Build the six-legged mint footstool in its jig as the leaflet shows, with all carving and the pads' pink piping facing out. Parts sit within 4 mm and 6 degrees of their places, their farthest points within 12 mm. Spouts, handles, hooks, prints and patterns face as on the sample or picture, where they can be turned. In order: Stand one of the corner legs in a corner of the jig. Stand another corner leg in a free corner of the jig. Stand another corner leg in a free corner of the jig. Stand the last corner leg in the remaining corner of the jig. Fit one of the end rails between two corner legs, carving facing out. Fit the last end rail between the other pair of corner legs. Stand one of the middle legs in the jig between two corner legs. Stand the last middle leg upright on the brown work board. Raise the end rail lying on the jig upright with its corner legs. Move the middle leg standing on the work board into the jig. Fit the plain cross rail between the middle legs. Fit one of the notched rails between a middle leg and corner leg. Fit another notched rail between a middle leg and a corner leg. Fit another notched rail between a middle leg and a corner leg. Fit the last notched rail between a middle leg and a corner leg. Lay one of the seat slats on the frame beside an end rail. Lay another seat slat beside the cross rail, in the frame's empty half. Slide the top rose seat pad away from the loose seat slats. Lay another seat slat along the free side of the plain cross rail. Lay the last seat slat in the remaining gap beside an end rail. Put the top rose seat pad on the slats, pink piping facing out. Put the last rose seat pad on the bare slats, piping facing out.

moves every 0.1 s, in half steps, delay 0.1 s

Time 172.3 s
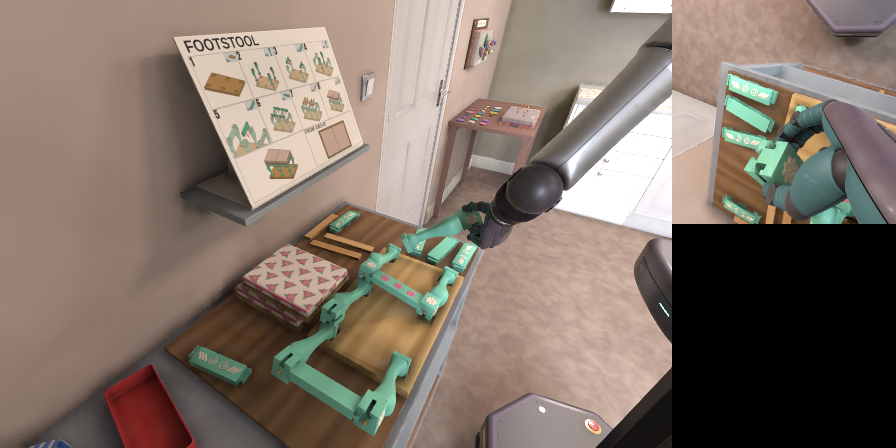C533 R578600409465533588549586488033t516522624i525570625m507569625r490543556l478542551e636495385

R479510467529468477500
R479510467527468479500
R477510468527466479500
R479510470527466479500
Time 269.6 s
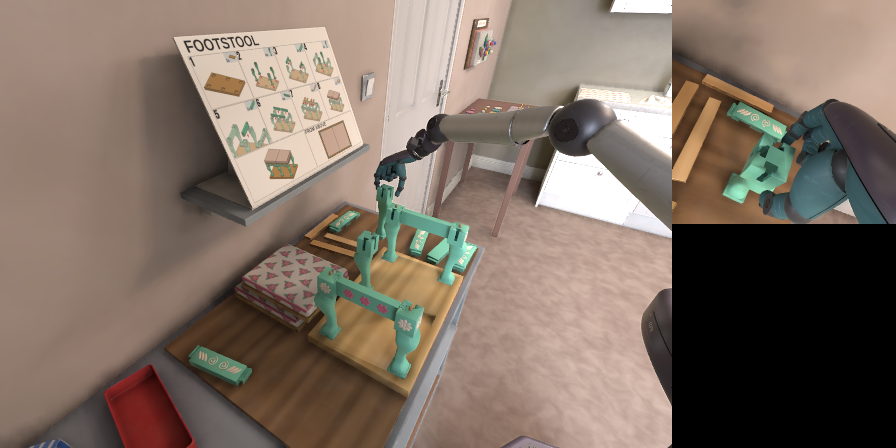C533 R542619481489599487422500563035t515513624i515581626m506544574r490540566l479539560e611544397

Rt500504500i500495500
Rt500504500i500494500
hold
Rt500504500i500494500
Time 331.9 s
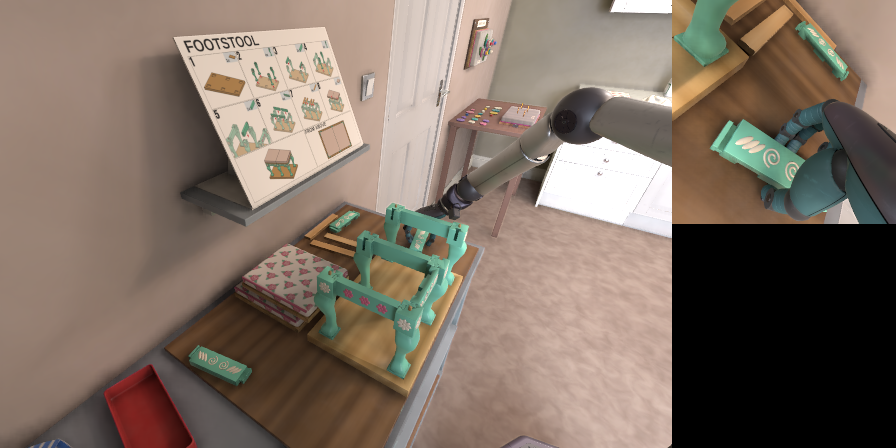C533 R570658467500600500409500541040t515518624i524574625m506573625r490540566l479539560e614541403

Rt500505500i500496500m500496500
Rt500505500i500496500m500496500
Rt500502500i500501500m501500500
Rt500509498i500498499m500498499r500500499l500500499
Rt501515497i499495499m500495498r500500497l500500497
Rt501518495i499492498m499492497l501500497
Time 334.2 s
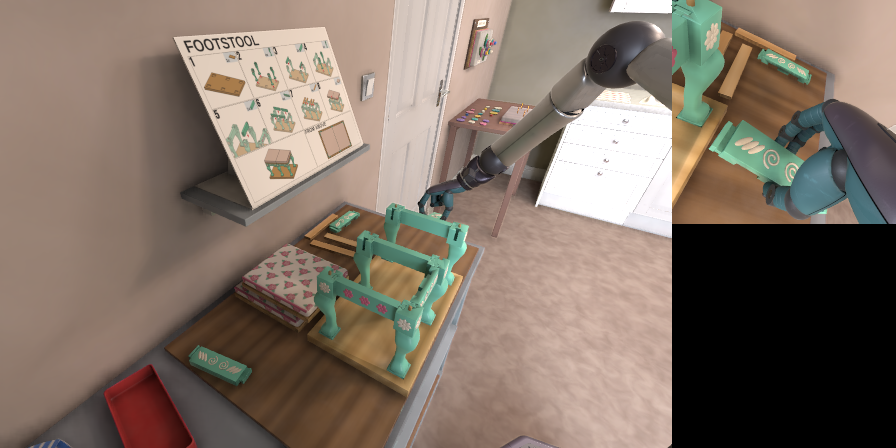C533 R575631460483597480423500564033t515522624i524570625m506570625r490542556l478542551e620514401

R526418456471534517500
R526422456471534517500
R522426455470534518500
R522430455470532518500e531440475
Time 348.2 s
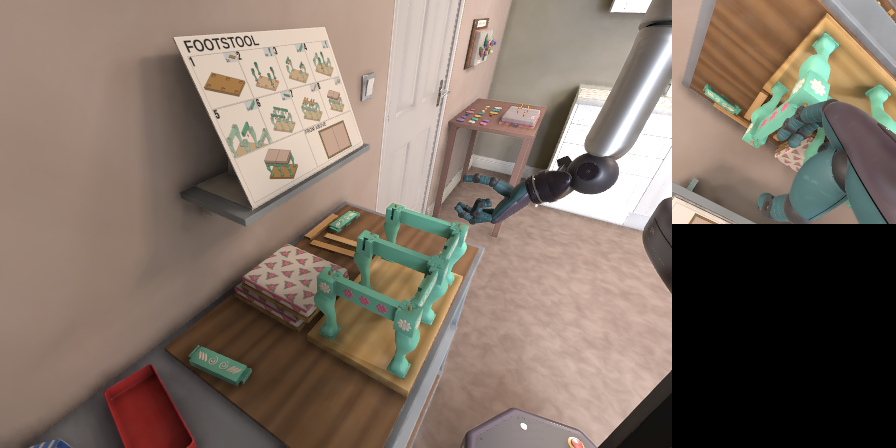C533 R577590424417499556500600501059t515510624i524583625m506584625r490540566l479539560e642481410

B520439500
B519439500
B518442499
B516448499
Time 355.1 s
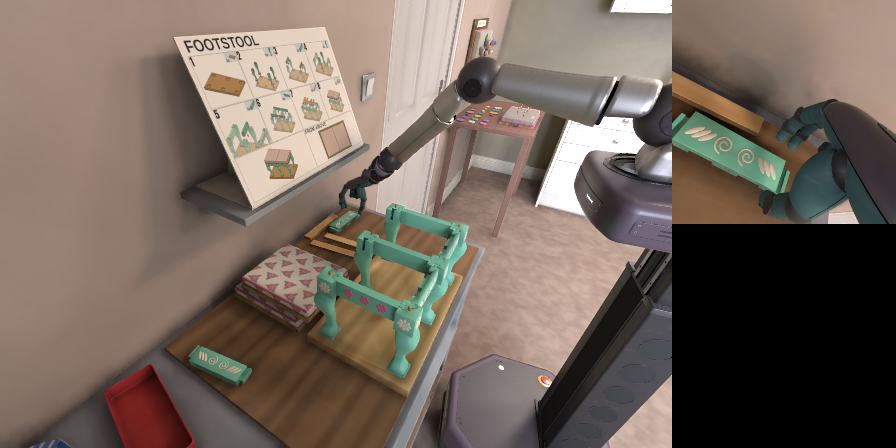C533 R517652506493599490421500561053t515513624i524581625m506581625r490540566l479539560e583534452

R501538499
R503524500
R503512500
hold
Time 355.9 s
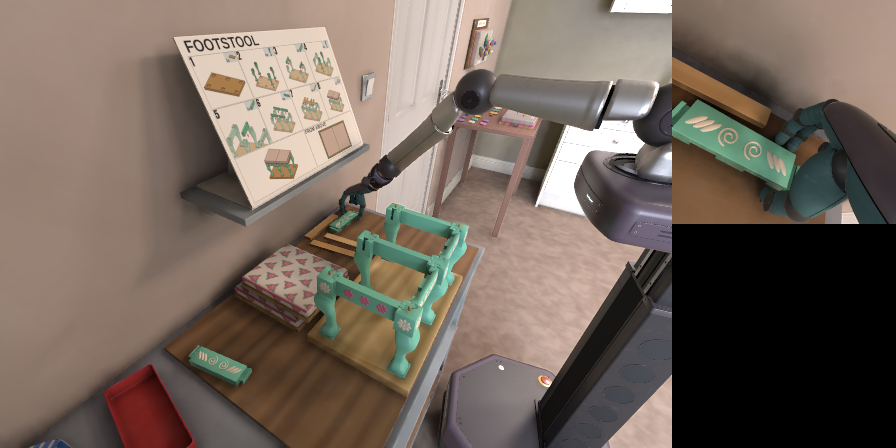C533 R517657507492599491421500561046t515517624i523577625m506579625r490540566l479539560e584541452

Rt500504500i500495500
Ri500495500m500495500
Rt500503500i500495500m500495500
Rt500504500i500495500m500495500
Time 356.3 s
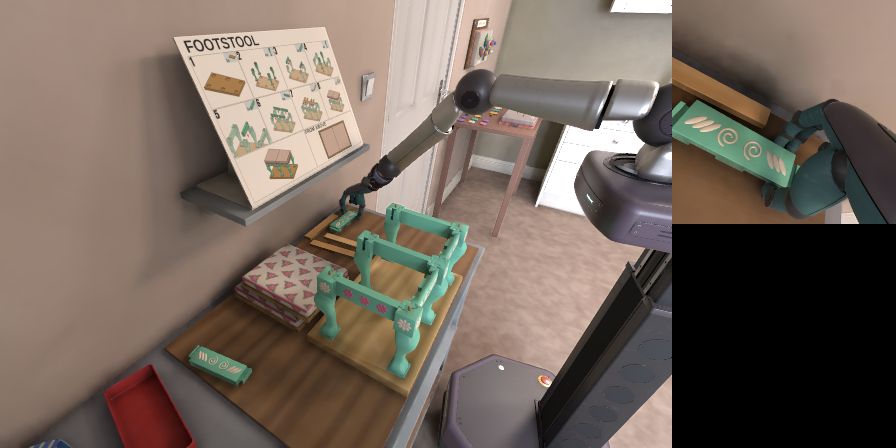C533 R517657507492599491421500561039t515520624i524572625m506576625r490540566l479539560e584541453

Rt500499500i500501500m500495500
Ri500501500m500495500
Rm500495500
Rm500494500
hold
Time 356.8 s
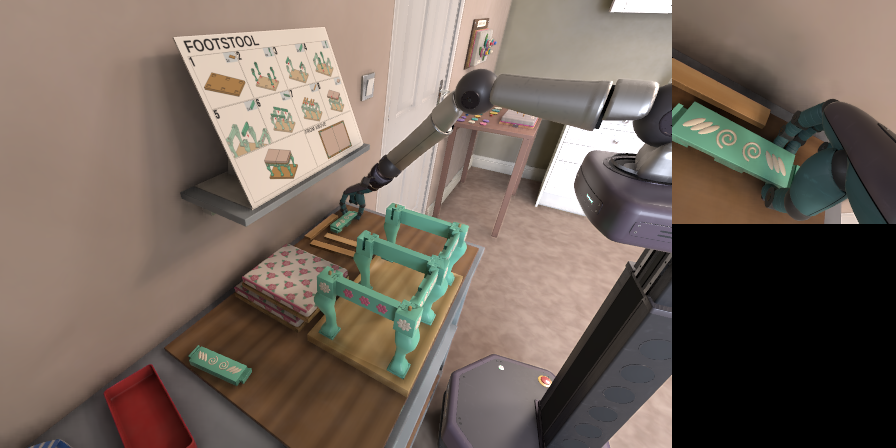C533 R517657507492599491421500561038t515519624i524572626m507572626r490540566l479539560e584541453

Rm500494500
Rm500493499
hold
Rt500506499i500497499m500497498r500500499l500500499
Rt500513498i499494499m499495498r500500497l500500498
Rt501519496i499491498m499493497l500500497
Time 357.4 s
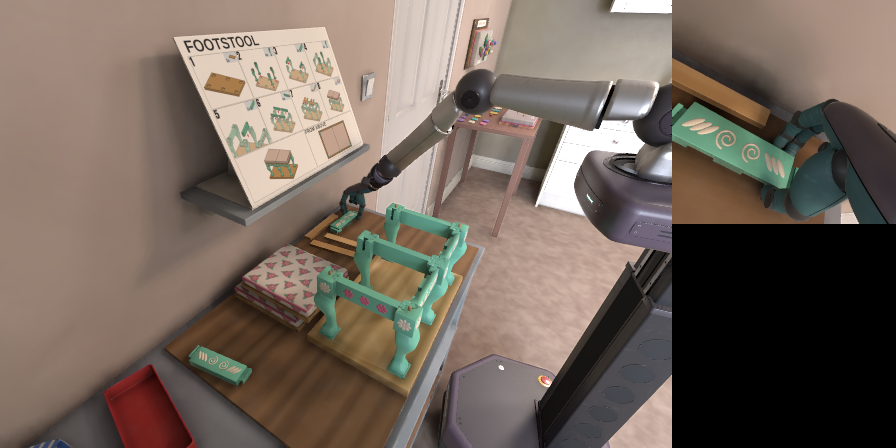C533 R517657507492599491421500561037t516518624i524571625m507569626r490540566l479539560e584541453

Rm499491497r500500497
Ri499492498m500490497r500500497l501500497
Rr500500497
Rr500500497l501501498
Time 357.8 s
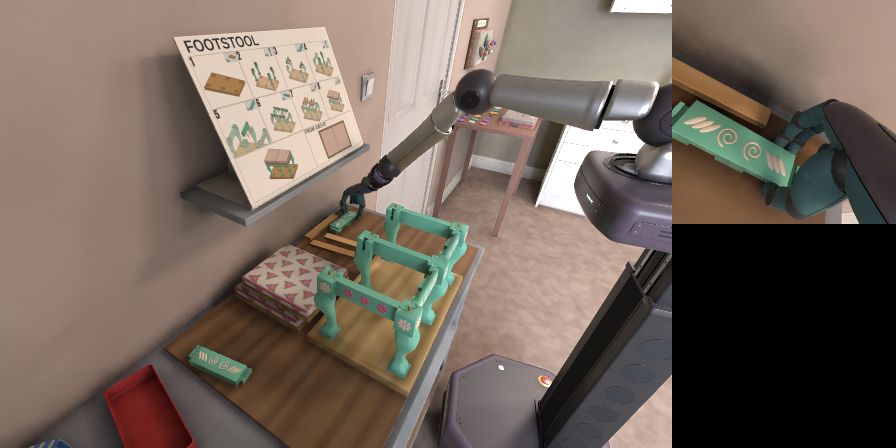C533 R517657507492599491421500561034t515521624i523570625m506570625r490540563l479539557e584541452

Rr500500497l500500498
hold
Rr500501497l500500498
hold
R504486496
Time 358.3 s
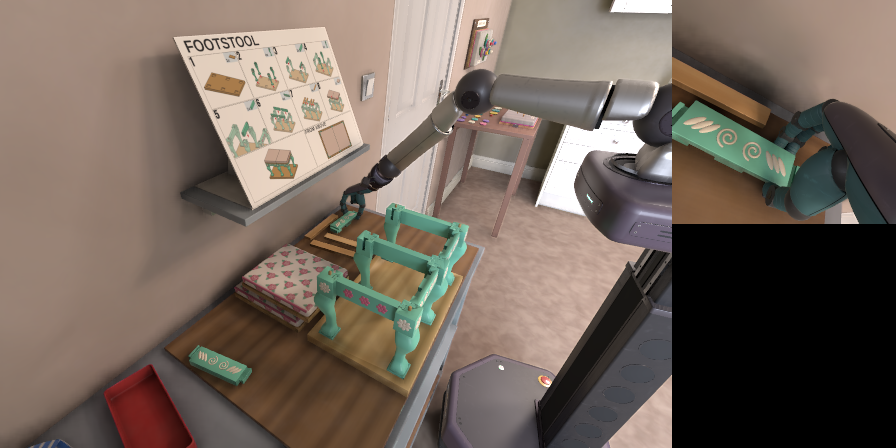C533 R517657507492599491421500561033t515521624i523570625m507570625r491540559l479540553e584541453

R504462496r499501499l500501499
R505440494494502503500
R510432492483504509500
R523432483472504515500r500501499l500501499e530438530
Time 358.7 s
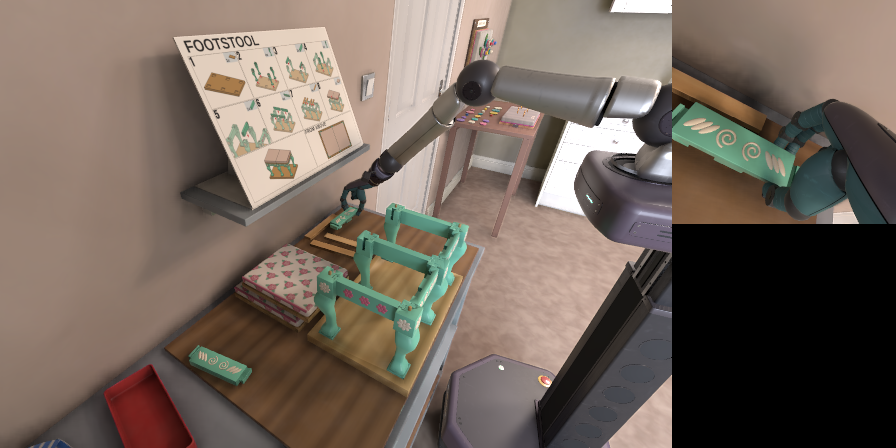C533 R518651506492599489421500561033t515521624i523569625m507569625r490541557l479541552e583536452

R538428470465506520500e553422546
R550422451464508524500e564410548
R559418435464512524500
R563418422466516523500
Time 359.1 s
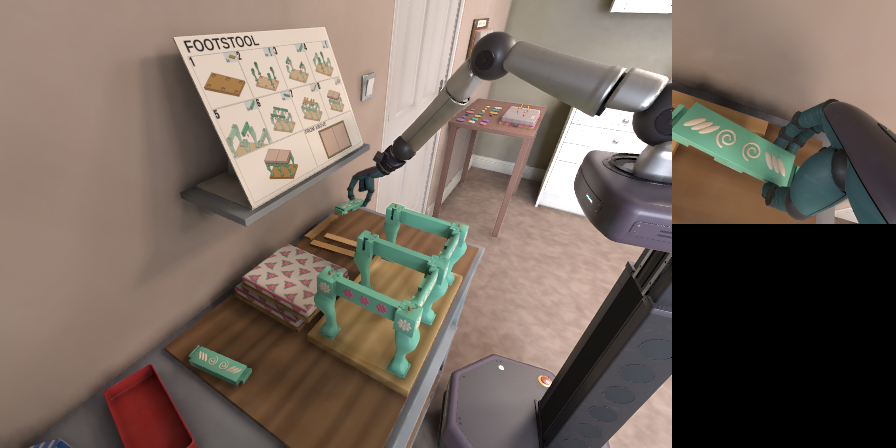C533 R522641502482595473423503564033t515521624i523569625m507569625r490542556l478542551e591523459

R567420415465518520500
R567424409467522516500
R568430405466524510500
R566432401468526506500
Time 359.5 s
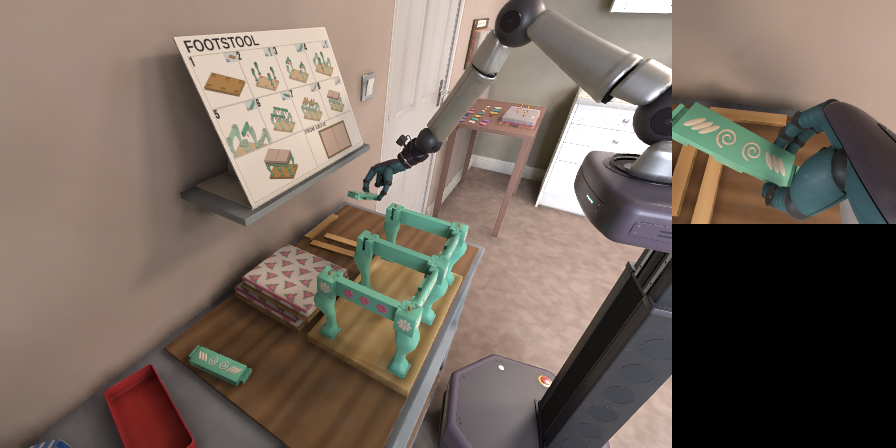C533 R533627488467585458430508571033t515521624i523569625m507569625r490542556l478542551e602506462

R565436399466528502500
R563438398466530499500
R562442397466530496500
R560446395466530493500
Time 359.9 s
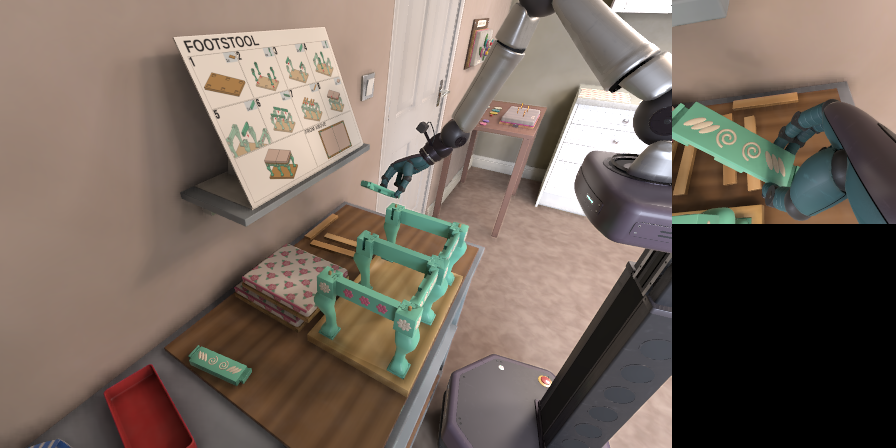C533 R545614469457574449444523580033t515521624i523569625m507569625r490542556l478542551e609491458

R555450396464530492500
R553454397464528489500
R549456399463528488500
R547460402464526486500t500517496i500492498m499491498r500501500
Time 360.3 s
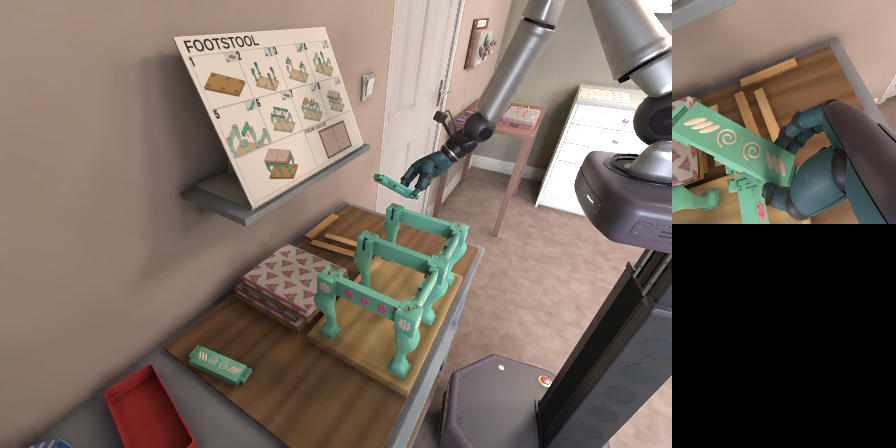C533 R554606452451565443460542582033t516521624i523569625m507569625r490542556l478542551e615479450

R544464405463526485500
R541466405464524483500
R537470406464522483500
R536472408461520483500e554480503
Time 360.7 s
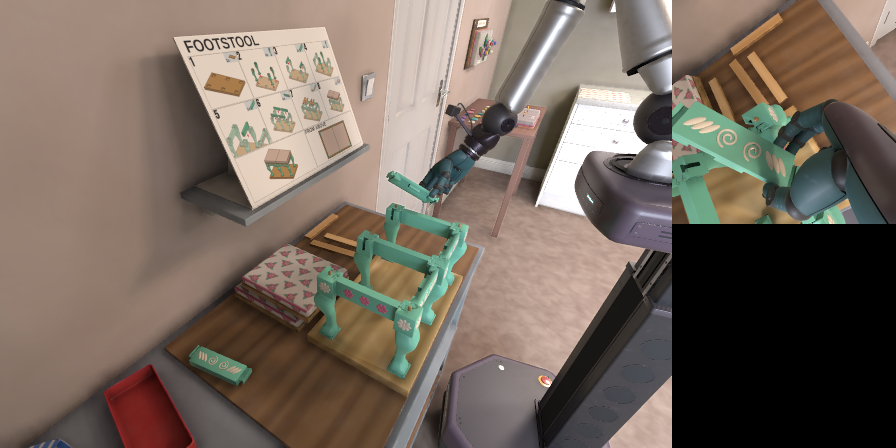C533 R561599435447557438478562576033t515521624i524569625m506570626r490543556l478542551e623471445

R531476409461520483500e559494524
R530480411461518483500e563508544
R527482411460516485500e562524557
R524486411458516486500
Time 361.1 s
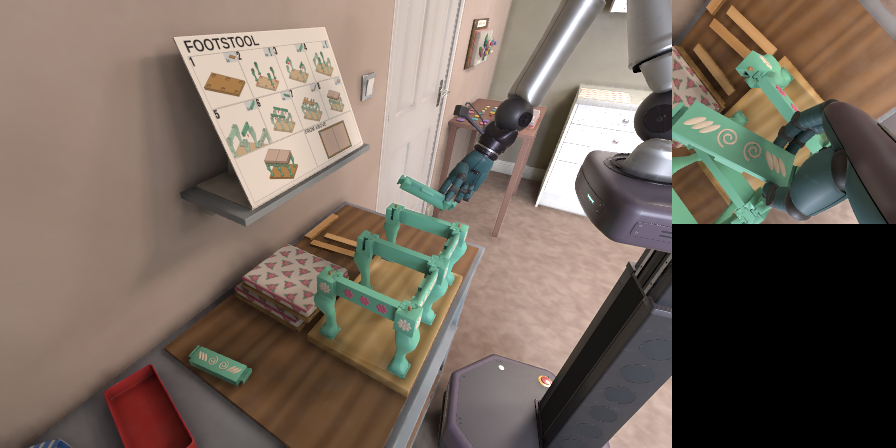C533 R565595421445550433492577564033t515521624i524569625m506570626r490543556l478542551e632469447

R519488414458514486500
R515494413456512486500
R512498413456510489500
R509506413454508491500
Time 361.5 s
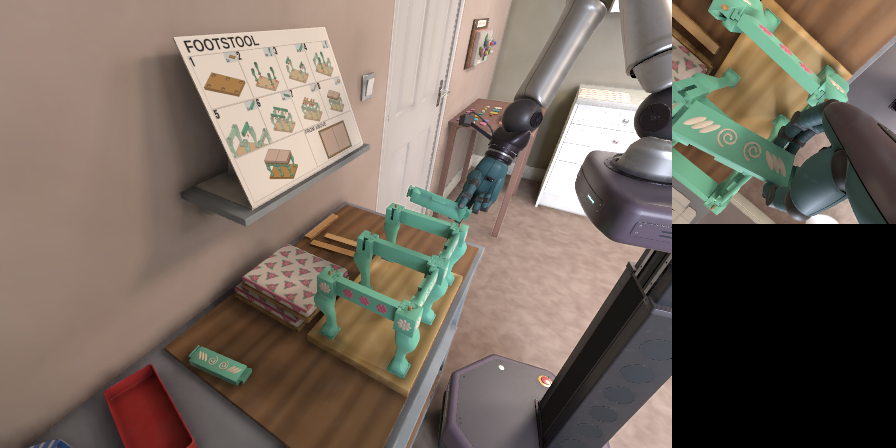C533 R569593405442536426505592540033t515521624i524569625m506570626r490543556l478542551e639475458

R505514412453506495500
R496528415453504501500
R489544420457500509500
R486558433465498514500
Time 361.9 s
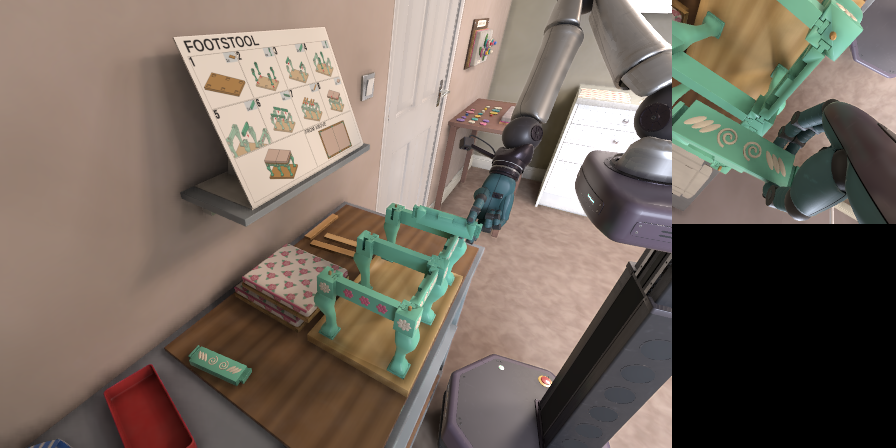C533 R570594391440519422509598517033t515521624i524569625m506570626r490543556l478542551e635490470

R488568451478494515500
R493558472488494513500
R499536486
hold
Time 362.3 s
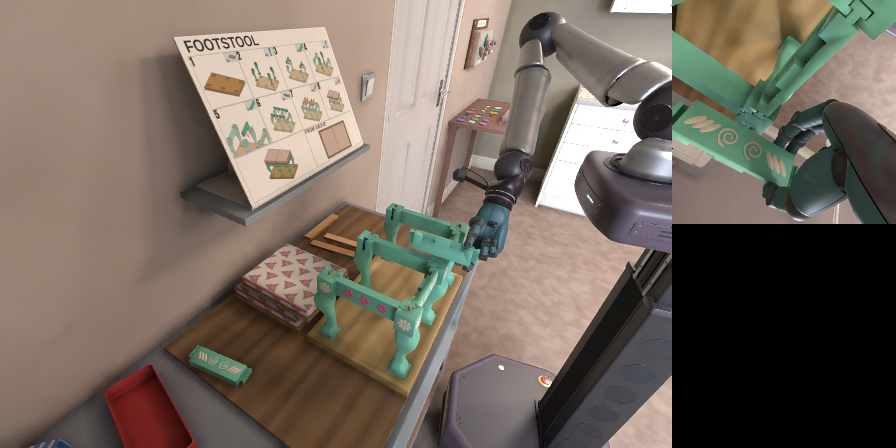C533 R567605382442500419501600500033t515521624i524569625m506570626r490543556l478542551e626514479

R504504498501500501500
hold
hold
hold
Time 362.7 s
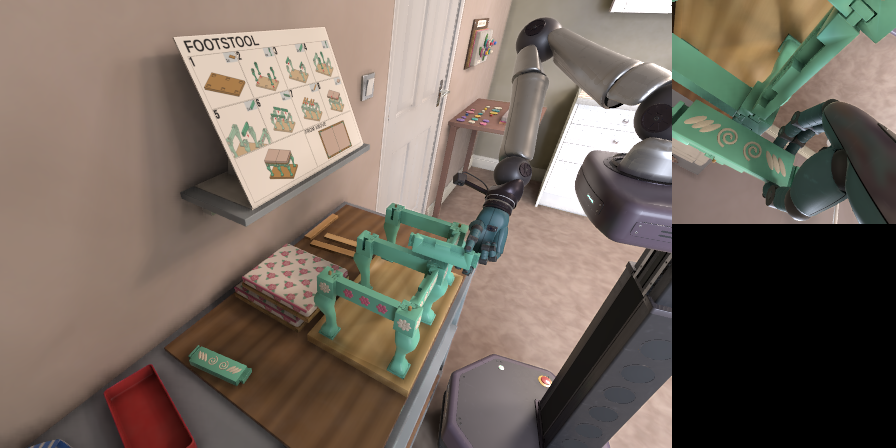C533 R567606381442500419500600500033t515521624i524569625m506570626r490543556l478542551e625516479

hold
hold
hold
R501500501
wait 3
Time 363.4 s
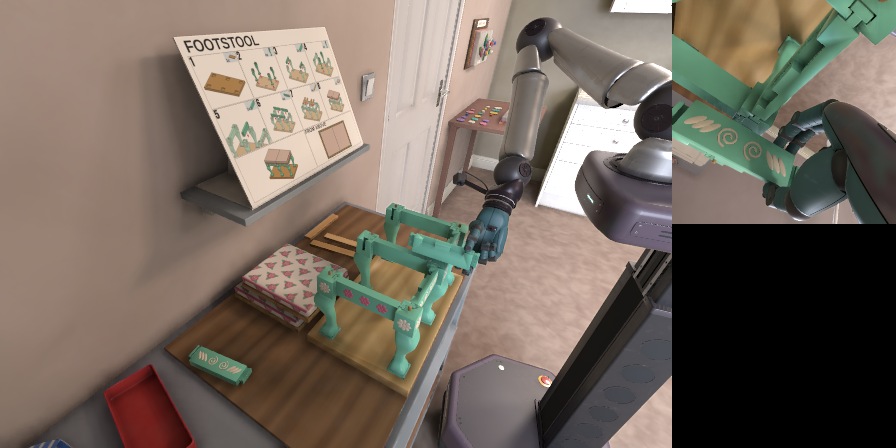C533 R567606382442500419500600500033t515521624i524569625m506570626r490543556l478542551e625516479

R503504500501498499500
R501508501503496497500
R501512501503496497500
R501512501504496498500
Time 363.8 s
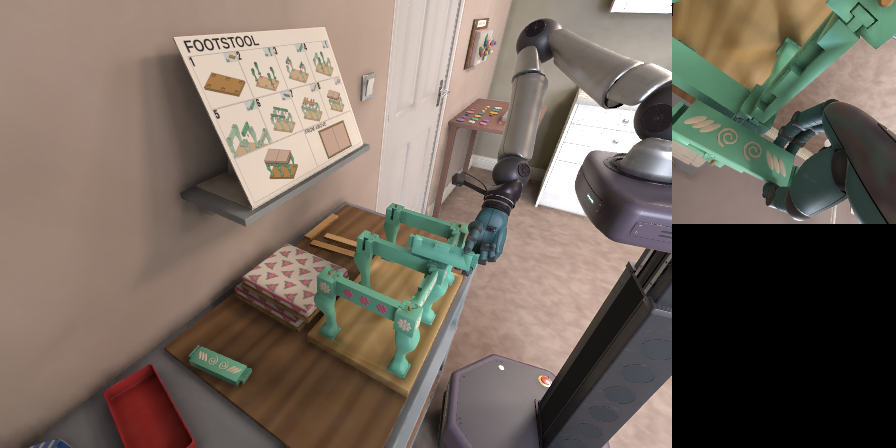C533 R567607382443501418501600501033t515521624i524569625m506570626r490543556l478542551e625517479

hold
hold
hold
hold
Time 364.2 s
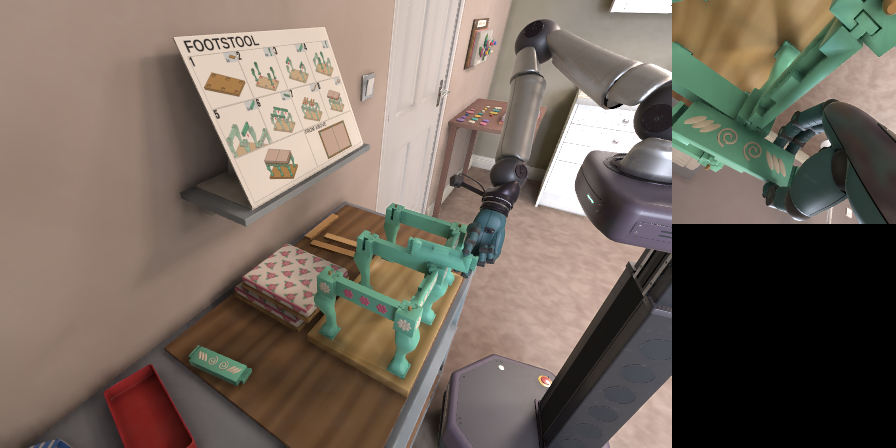C533 R567608382444503417501600502033t515521624i524569625m506570626r490543556l478542551e624517479

Rt501508499i499496499m500495499
Rt501500500i500499500m500499500
Rt500498500i500502500m500502500
Rt499496500i500504500m500504500
Rt499490500i500511500m500514499r500499502l500499501
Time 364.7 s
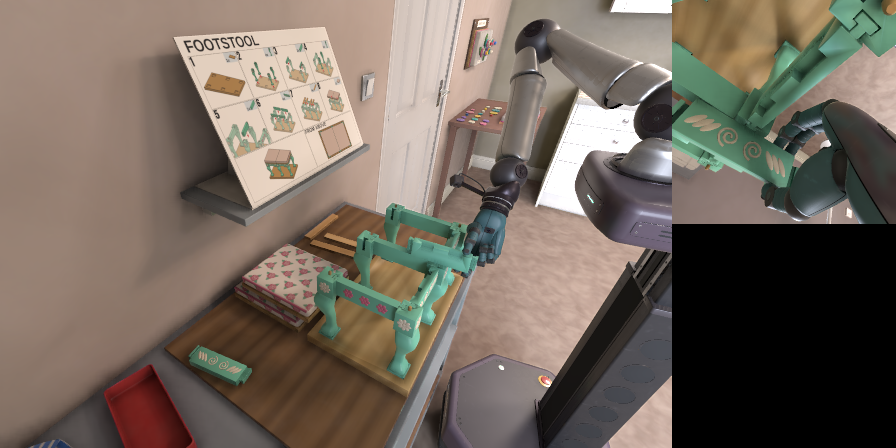C533 R567608382444503417501600502035t516520624i524570625m506570626r490543556l478542551e624517479

Rt500489500i500513500m500514499r500498504l500499503
R501500499t500494500i500509500m500509499r500499503l500499503
Rr500499506l501498506
Rl500500503
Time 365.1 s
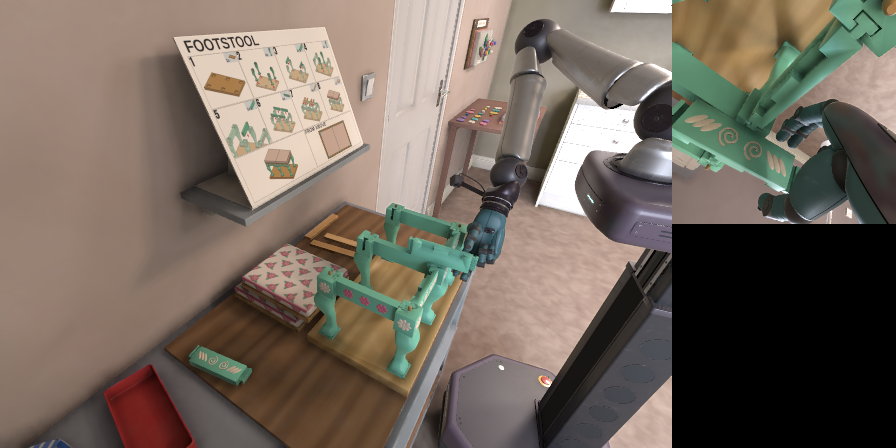C533 R567608382444503417501600502059t515509624i524583625m506584625r490541559l478541554e624517479

Rr500499505l500500503
Rl500500502
Rr500500502l501499503
Rl501499502
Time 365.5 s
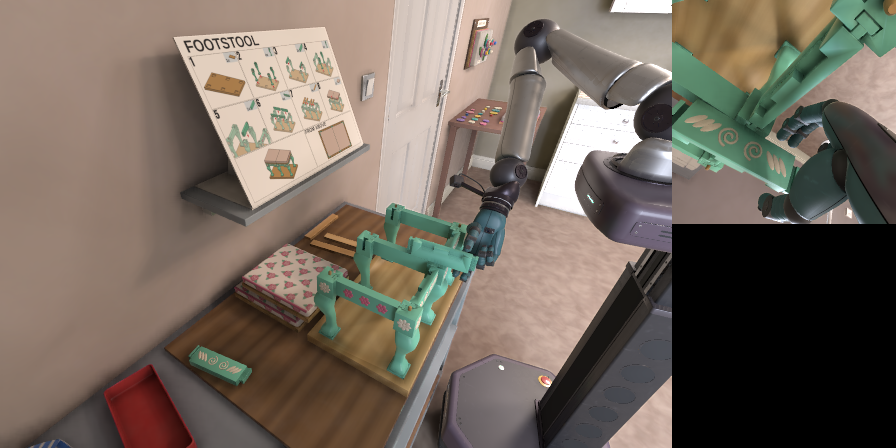C533 R567609382444503417501600502059t515510624i524583625m506584625r490540564l478540557e624517479

hold
hold
R513498515
R525498531t500506500i500494500m500494500
R531498540506500497500t500512500i500488500m500488500
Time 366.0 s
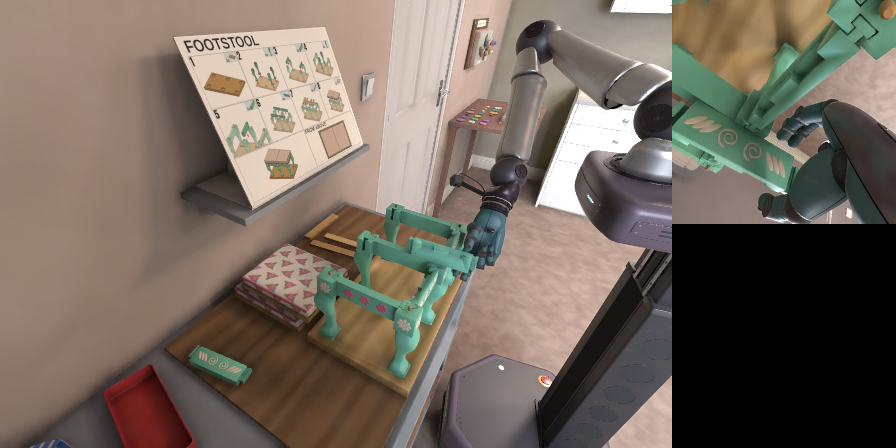C533 R568609383444503417501600502059t515510624i524583625m506584625r490541566l479539560e625518480

R533496535511500494500t500512500i500488500m500488500
R526494521522500488500t500502500i500499500m500499500
R519490509529502483500t501507499i499497500m500497499r500500498l500500498e391340400
R513484501536502481500t500499500i500499500m500499500r499500500l500501500e368318354
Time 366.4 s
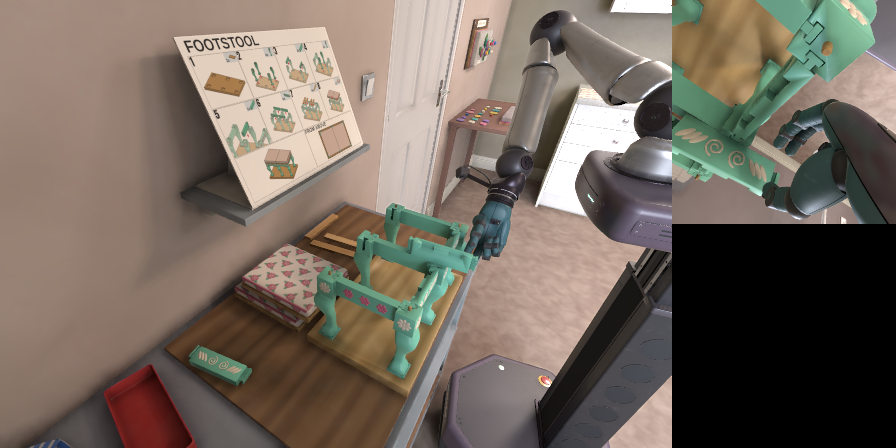C533 R573608389444512418506599510039t515520624i524574625m506574625r490541566l479539560e633513480

R513478495539504481500t500507499i500494499m500494499r500500499l500500499
R514474494540504483500t500501500i500498500m500498500r500500501l500500501
R515470492540506483500t500505500i500498500
R511468491540506483500t500498501i500502501m500501501
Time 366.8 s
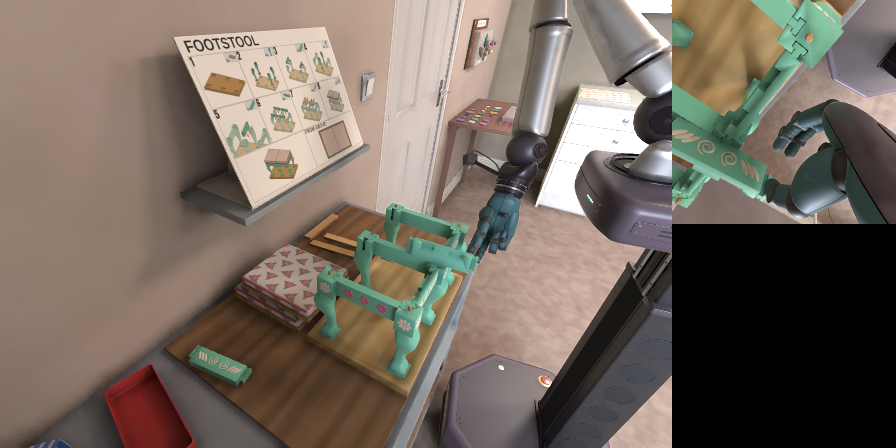C533 R575606389446536424517593532030t515524624i524569625m506570624r490540565l479539559e613483454

R509468490537506483500t500504500i500498500m500498500r500500499l500500499
R506470487533506484500t500498500i500501500m500500501r500500501l501500500
R504472487530506484500
R499472489529506486500m500501500r500500501l500500501
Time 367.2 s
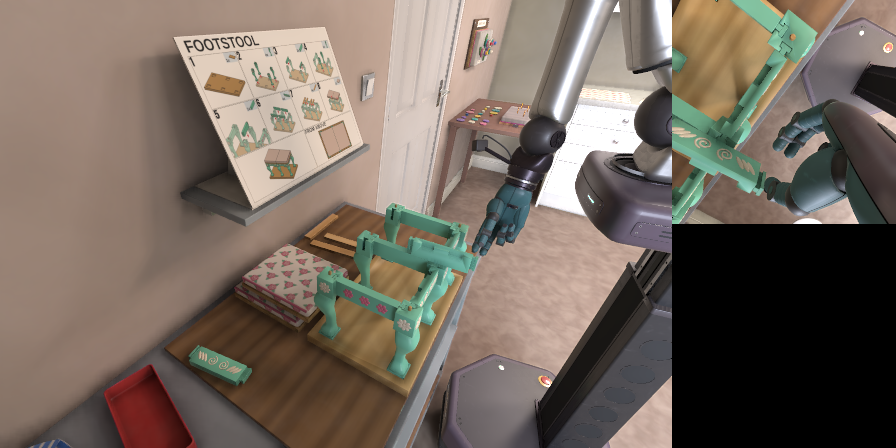C533 R577602388448557436527582550029t515525624i524569625m506570625r490540566l479539559e611466423

R497474489526504486500
R494474489526504486500
R488476489526506483500
R478476491530506482500
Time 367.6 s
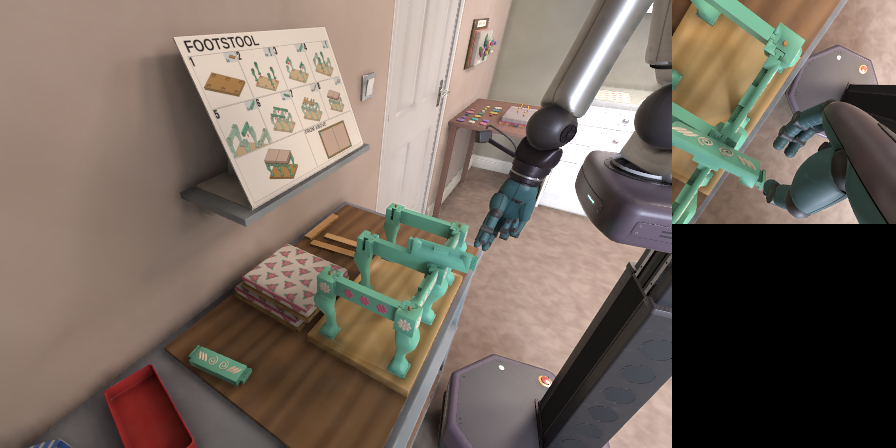C533 R576598386451570448536570562032t515524624i524571625m506570625r490540566l478539560e618459402

R470474491533506479500
R460478493537504477500
R452482496537502474500
R448488498538500473500e451530455
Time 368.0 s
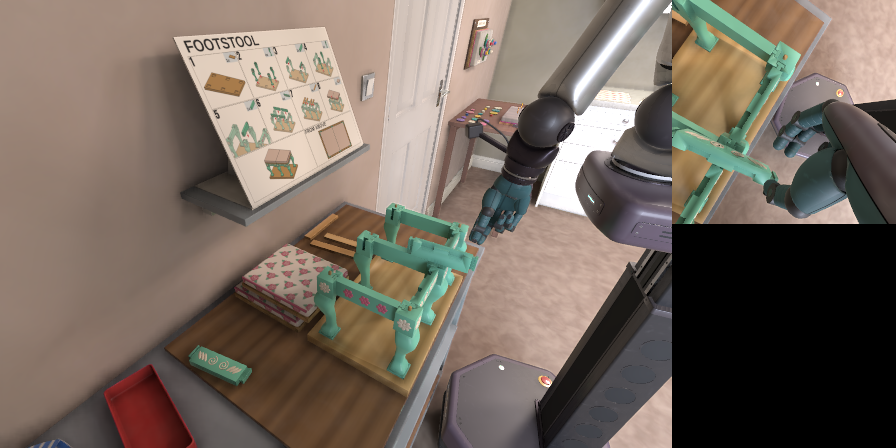C533 R571595385460585465545552573032t515523624i524571625m506571625r490540566l478539560e621458389

R446494500537498471500
R449500499534496469500
R453504501533494467500
R460508499528492466500
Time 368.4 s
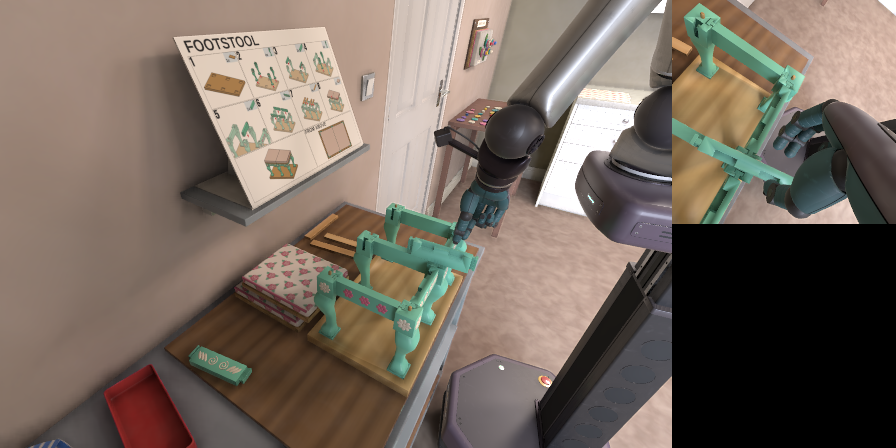C533 R562595386476596484551526582032t515523624i524571625m506571625r490540566l478539560e612464382

R466512499527490468500
R474512498521490471500
R483512501514490475500
R492508500509494484500
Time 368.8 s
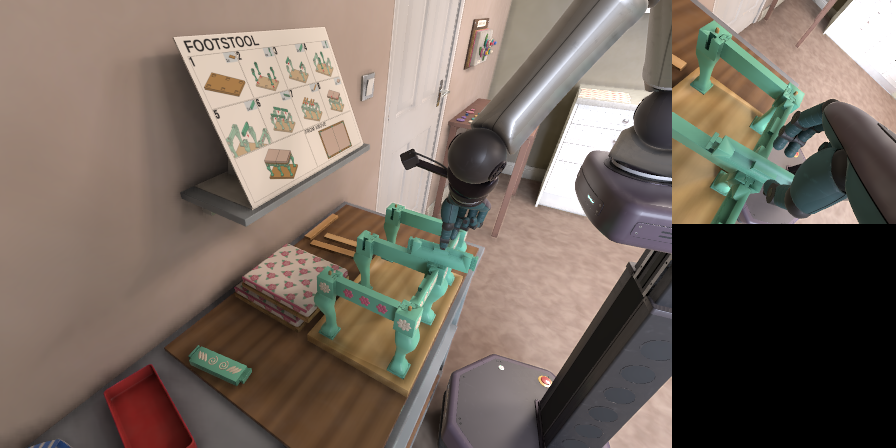C533 R557597386495600498549504587032t515523624i524571625m506571625r490540566l478539560e601473375

R499504501
hold
hold
hold
hold
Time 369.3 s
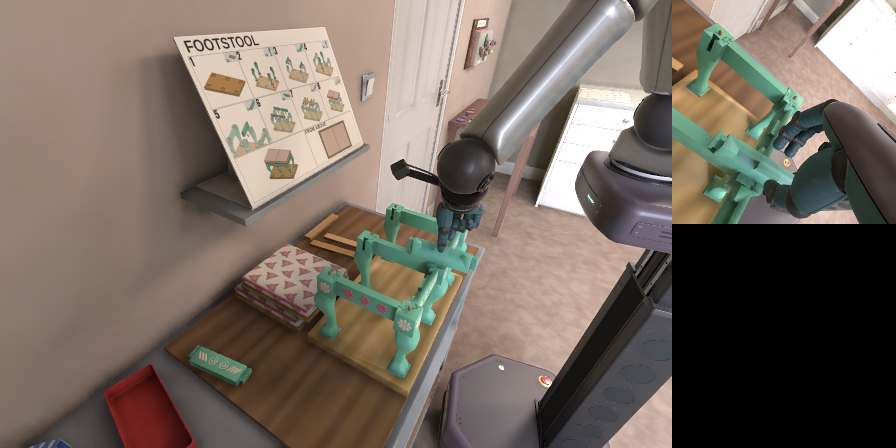C533 R556598386500600501548499588032t515523624i524571625m506571625r490540566l478539560e598477373

hold
R503498503
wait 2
R503512503497502500500
R504526504496504502500
R503536503
R503536503
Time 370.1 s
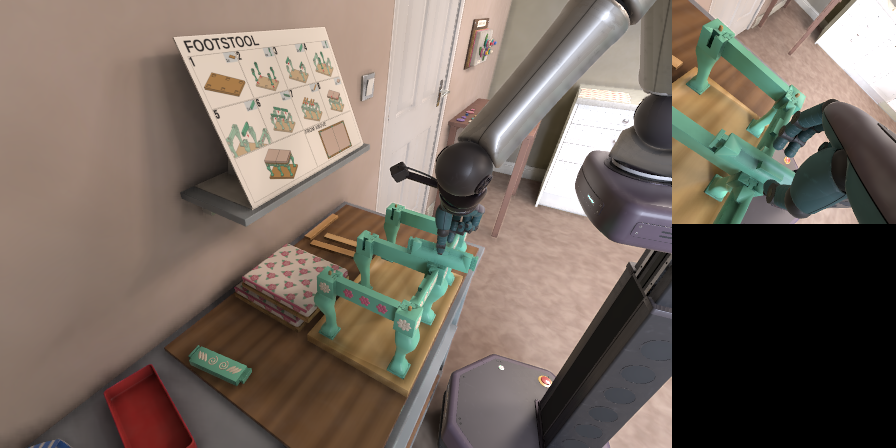C533 R556600386500600500548500587032t515523624i524571625m506571625r490540566l478539560e597477374

R504524501
hold
hold
Rt500504500i500495500m500496500
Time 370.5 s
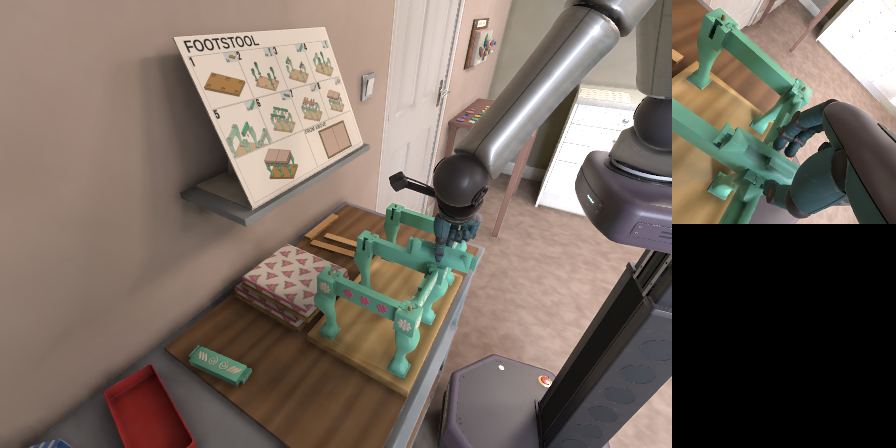C533 R556604386500600499549501587032t515523624i524571625m506571625r490540566l478539560e594480373

hold
Rt500504500m500495500
Rt500504500i500495500m500495500
Ri500495500m500495500
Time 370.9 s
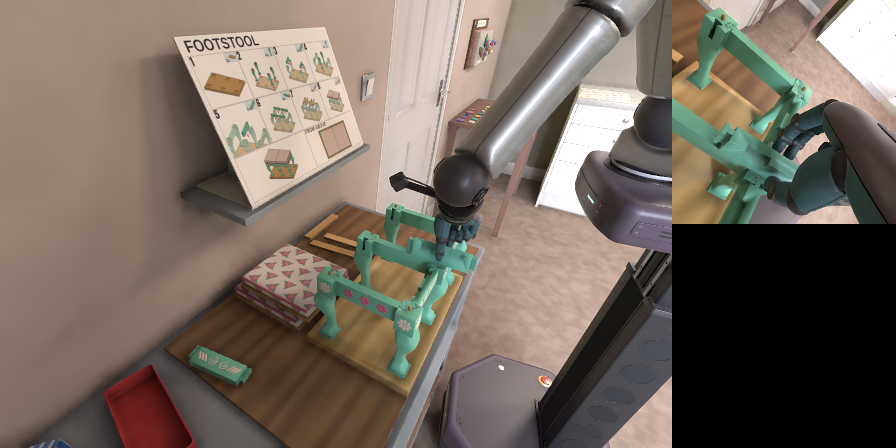C533 R556604386500600499549501587023t515527624i524566625m506566625r490540566l478539560e594480373

Rt500503500i500495500m500495500
Rt500503500i500495500m500495500
Rt500503500i500495500m500495500
Rt500499500i500497500m500498500
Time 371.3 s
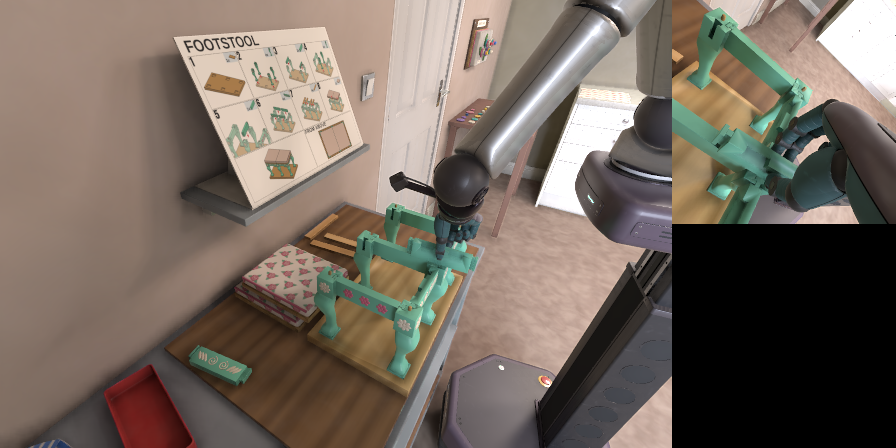C533 R556604386500600499549501587015t515530624i524560626m506560625r490540566l478539560e594480373

R501500501t500506499i499498499m500498499r500500499l501500499
Rt501513496i499496498m499496498r500500497l501500497
Rt502519494i499494497m499494497
Ri499493497r500500497l501500497
